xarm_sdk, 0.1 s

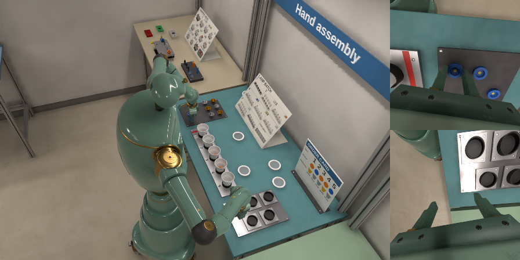R 330 -357 154, -1 0 -100, 96 30 -1, 85. L 258 468 31, 1 0 -100, -1 100 0, 33. Base. Camera -2 -1026 1547, 13 67 -73, 99 -17 2
right.set_servo_cartesian([329.9, -357.3, 154.4, -179.5, -0.2, 107.2])
right.set_gripper_position(656)
left.set_servo_cartesian([257.9, 468.4, 30.6, 179.8, 0.5, -179.2])
left.set_gripper_position(258)
base.move(0.0, 0.0, 0.0)

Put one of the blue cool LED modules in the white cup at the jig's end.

right.set_servo_cartesian([329.7, -357.5, 154.4, -179.5, -0.2, 107.2])
left.set_servo_cartesian([259.6, 458.8, 66.7, 179.8, 0.5, -180.1])
left.set_gripper_position(221)
base.move(0.0, -0.1, 0.0)
